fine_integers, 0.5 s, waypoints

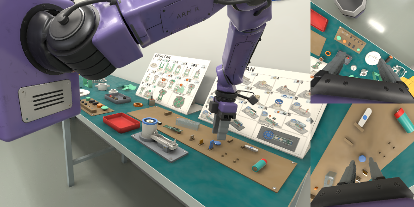R 467 -457 46, 0 0 -100, -89 -46 0, 39. L 510 279 329, 0 0 -100, 0 100 0, 94. Base. Camera -196 -498 342, 87 38 -31, 42 -90 6
46694,-45688,4631,26835,-16287,-52,3875,51016,27907,32948,-5,31414,-2,9400,0,0,0

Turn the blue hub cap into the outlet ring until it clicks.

46743,-45745,1883,26886,-16221,-79,3875,50980,27983,32937,-4,31415,-7,9400,19,4,-3
